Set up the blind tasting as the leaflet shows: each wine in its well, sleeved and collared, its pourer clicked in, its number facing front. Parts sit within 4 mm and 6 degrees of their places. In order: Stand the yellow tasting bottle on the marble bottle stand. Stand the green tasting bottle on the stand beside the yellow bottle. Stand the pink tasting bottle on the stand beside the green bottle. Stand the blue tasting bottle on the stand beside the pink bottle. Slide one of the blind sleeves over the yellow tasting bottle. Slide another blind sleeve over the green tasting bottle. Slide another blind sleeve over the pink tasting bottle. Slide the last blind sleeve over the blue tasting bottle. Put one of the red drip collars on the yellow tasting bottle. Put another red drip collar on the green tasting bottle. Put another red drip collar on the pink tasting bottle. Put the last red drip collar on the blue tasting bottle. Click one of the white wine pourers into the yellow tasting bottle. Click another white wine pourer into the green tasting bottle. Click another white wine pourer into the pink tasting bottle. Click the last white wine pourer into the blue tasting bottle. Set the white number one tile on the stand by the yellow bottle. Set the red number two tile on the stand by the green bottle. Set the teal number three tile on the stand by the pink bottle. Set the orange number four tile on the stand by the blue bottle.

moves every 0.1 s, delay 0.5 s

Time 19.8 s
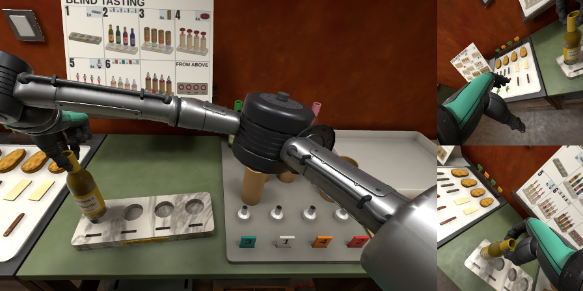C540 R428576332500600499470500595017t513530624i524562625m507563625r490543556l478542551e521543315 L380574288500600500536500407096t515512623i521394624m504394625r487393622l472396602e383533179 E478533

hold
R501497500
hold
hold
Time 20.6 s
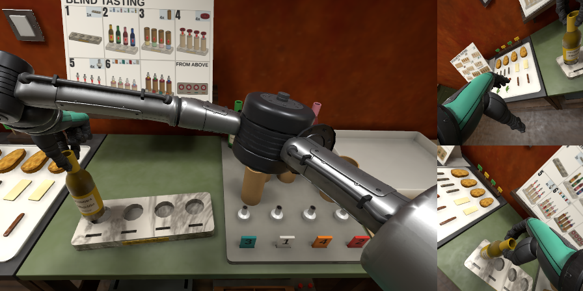C540 R428576332500600499470500595017t515530624i524562626m507562625r490543556l478542551e521543315 L380574288500600500536500407096t515512623i521394624m504394625r487393622l472396602e383533179 E478533

hold
hold
R501500500
R501502501
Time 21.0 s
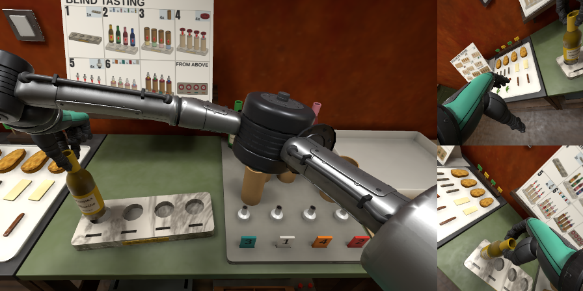C540 R428576332500600499470500595017t515530624i524562626m507562625r490543556l478542551e521543315 L380574288500600500536500407096t515512623i521394624m504394625r487393622l472396602e383533179 E478533

R502504503500502500500
R502505503500504500500
R501507502
R501508501500501500500
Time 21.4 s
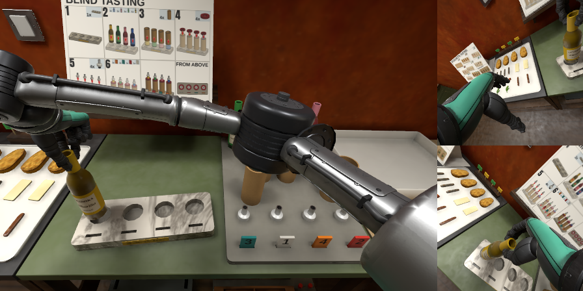C540 R428576332500600499470500595017t515530624i524562626m507562625r490543556l478542551e521543315 L380574288500600500536500407096t515512623i521394624m504394625r487393622l472396602e383533179 E478533

R501508501t501517494
R501508501
R500508500500500499500
R499508499
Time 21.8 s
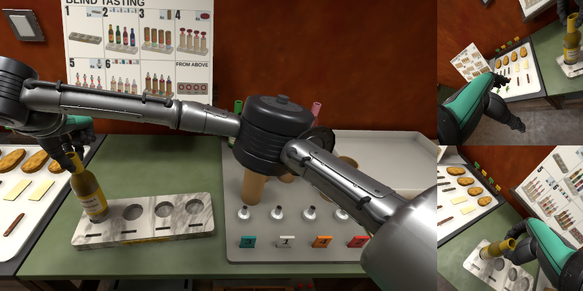C540 R428579334500600499473500596017t515530624i524562626m507562625r490543556l478542551e521544315 L380574288500600500536500407096t515512623i521394624m504394625r487393622l472396602e383533179 E478533

R498507498501500499500
R499507499
hold
R500500500
